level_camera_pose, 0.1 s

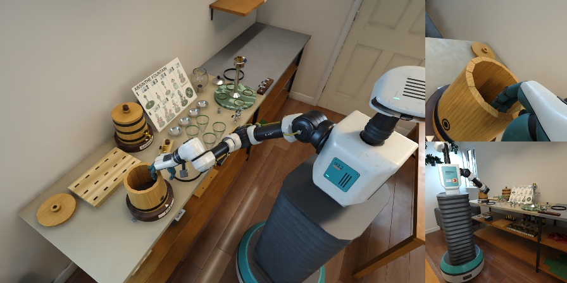R -189 867 584, -15 99 0, -99 -15 4, 53, tips 15 13 125, 24 81 126, 6 81 126, -10 40 66, -21 39 60. Base. Camera 1857, 2 74 68, 100 -3 0
R453717396485599500401485504053t500500500i500500500m500500500r500500500l500500500 B500500500

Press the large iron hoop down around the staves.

R454717396485599500401485504030t502521496i499490498m500488497r500501498l500500498
